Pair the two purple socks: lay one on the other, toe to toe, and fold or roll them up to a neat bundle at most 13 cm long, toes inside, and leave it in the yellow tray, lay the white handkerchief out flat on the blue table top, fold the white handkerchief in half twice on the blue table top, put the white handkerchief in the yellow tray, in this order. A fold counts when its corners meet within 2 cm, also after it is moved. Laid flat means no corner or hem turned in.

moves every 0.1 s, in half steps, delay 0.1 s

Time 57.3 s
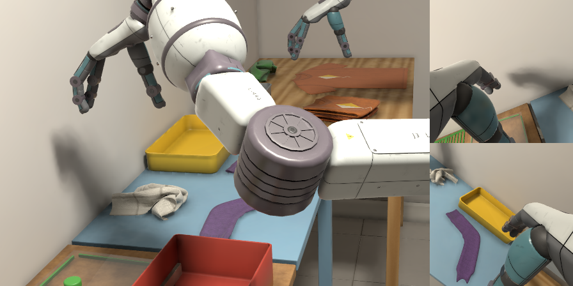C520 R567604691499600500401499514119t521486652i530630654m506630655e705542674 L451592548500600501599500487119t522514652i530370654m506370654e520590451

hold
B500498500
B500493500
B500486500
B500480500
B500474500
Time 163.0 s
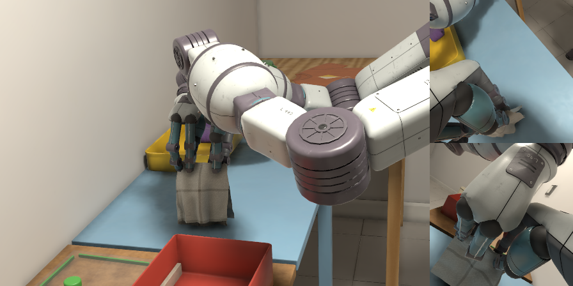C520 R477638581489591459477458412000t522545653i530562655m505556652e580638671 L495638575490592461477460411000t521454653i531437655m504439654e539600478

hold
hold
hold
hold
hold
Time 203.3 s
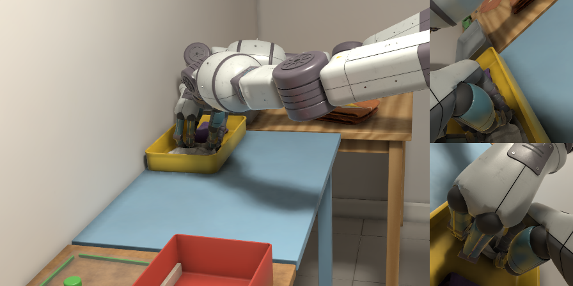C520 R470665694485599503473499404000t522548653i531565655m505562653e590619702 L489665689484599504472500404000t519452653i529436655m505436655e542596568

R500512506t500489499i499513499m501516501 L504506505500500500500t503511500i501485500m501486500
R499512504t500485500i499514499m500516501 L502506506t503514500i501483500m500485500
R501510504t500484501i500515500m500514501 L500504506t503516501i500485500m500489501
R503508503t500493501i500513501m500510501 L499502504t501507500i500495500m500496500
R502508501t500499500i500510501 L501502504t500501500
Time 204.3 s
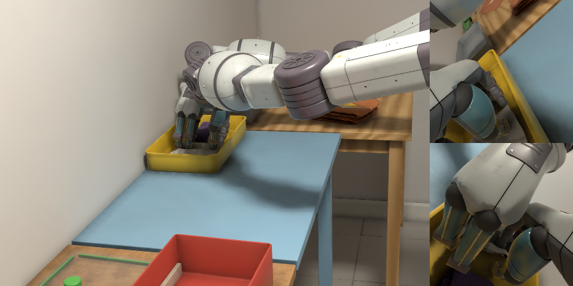C520 R470663697485599504473499404030t522535653i530586654m506585655e590617703 L490663691485599504472500404025t522465653i530419654m506419654e542594568

R501428498i500494500 L499430498e485460490
R502444499 L502444499
R498468501 L500468500
Rm500499500
hold
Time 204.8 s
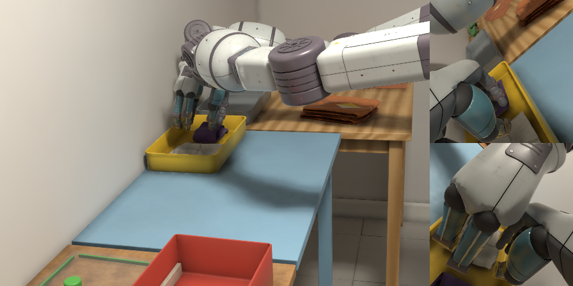C520 R471649697485599504473500404025t522535653i530581655m506581655e589613705 L490648691484599504472500404025t522465653i530420654m506419654e539587566

R500500500
hold
hold
hold
R502500499
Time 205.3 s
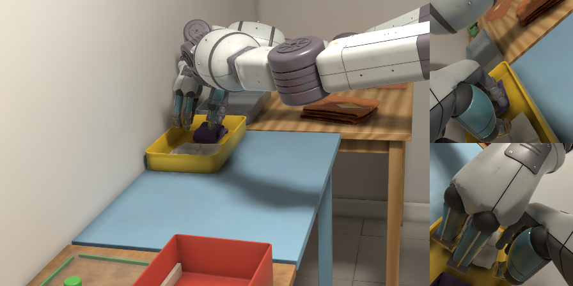C520 R471649697485599504473500404025t522535653i530581655m506580655e589613705 L490649691485599505472500404025t522465653i530420654m506419654e540587566

hold
R500500500
L500498500
hold
R502494506 L500496492
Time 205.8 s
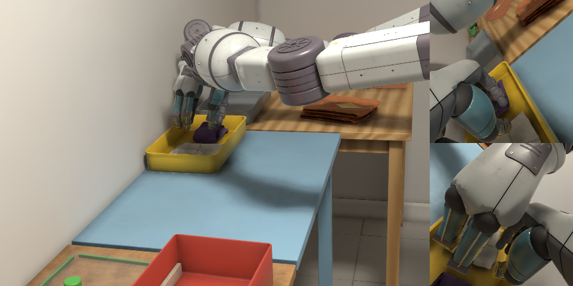C520 R471649697485599504473500404025t522535653i530581655m506580655e589613705 L490648691485599505472500404025t522465653i530420654m506419654e539587566

R506484515 L497490476
R512472526 L493480454
R518462534 L490472438
R521452544 L489468426e470486419
R522448548 L489466420e471482415
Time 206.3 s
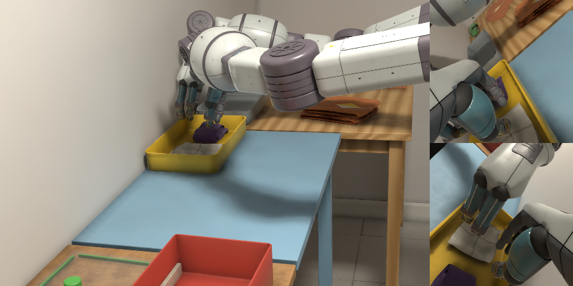C520 R474640705485599504473500404025t522535653i530581655m506580655e592609709 L488643678484599505472500404025t522465653i530420654m506419654e533586551

R522448548 L489464420e476484415
R522452546 L490466424e482488422
R518458541 L491470434e487488435
R513468532 L491478448
R508482521 L495486468
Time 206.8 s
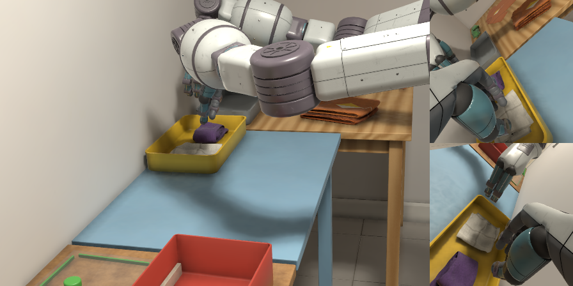C520 R480628716485599504473499404025t522535653i530581655m506580655e594603713 L486634659484599505472500404025t522465653i530420654m506419654e529582531

R503494510 L498494486
hold
hold
hold
hold
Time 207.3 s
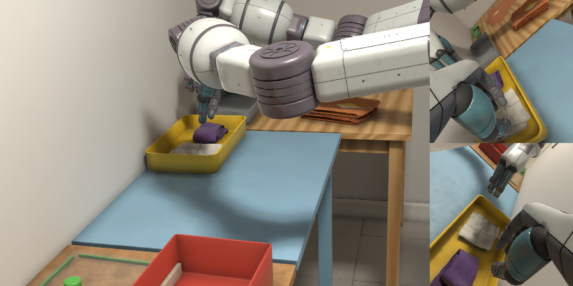C520 R480627717485599504473500404025t522535653i530581655m506580655e594602714 L486633657485599505472500404025t522465653i530420654m506419654e528582529

hold
R499500498
hold
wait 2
L497508503494500502500t500498500i500503500m500503500
L493514506487500504500t500497500i500504500m500505500
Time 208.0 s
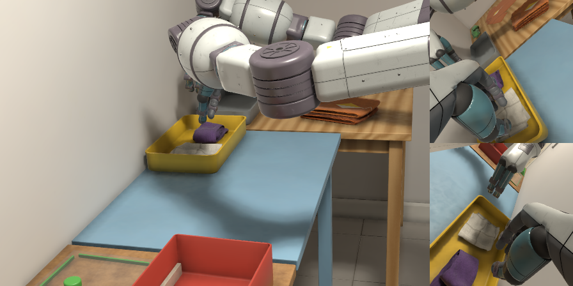C520 R480627717485599504473500404025t522535653i530581655m506580655e594602714 L485634657484599503472498404024t522464653i530420654m506420654e529581530

L491518511481500507500i500504500
L489522512477500509500t500497500i500504500m500505500
L489524512477500509500t500497500i500504500m500505500
L489524512478500510500i500504500m500505500
L489524512478500510500t500497500i500505500m500505500
